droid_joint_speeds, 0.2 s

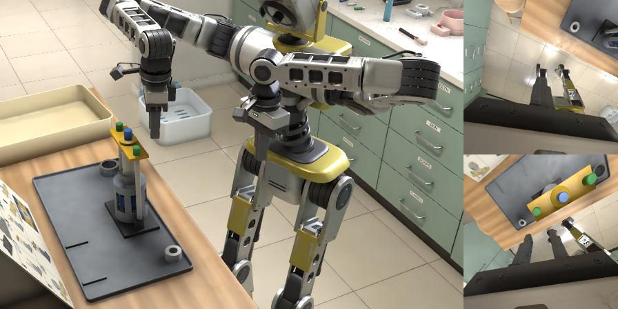R joints 118 31 -100 100 -68 91 107, 421 -108 1141, 3 -3 -100, -64 -76 0, 34. L joints 133 41 -111 119 -58 84 -122, 343 141 1144, 0 1 -100, -21 -98 -1, 0. Torso joints 463. Camera 1332 833 1909, -66 -52 -54, -64 77 4

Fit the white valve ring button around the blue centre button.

[-0.25, -0.61, -0.12, -0.07, -0.31, -0.37, 0.28, 0.58, 0.34, 0.34, 0.12, 0.16, 0.29, 0.33, -0.06, 1.00, -0.003]
